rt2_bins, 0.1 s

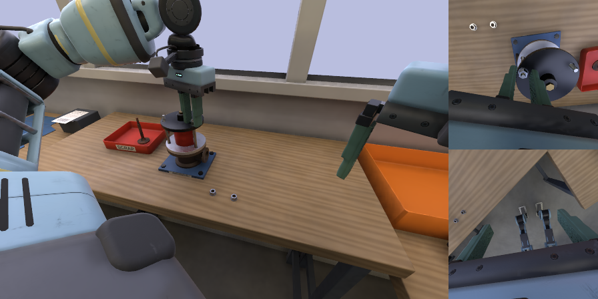R 432 17 207, 0 0 -100, 0 -100 0, 110. L 425 400 163, 0 1 -100, -17 99 1, 23. Camera 202 63 357, 57 58 -58, 71 -70 0

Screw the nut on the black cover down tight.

0 128 128 128 128 128 128 0 128 128 128 128 128 127 191
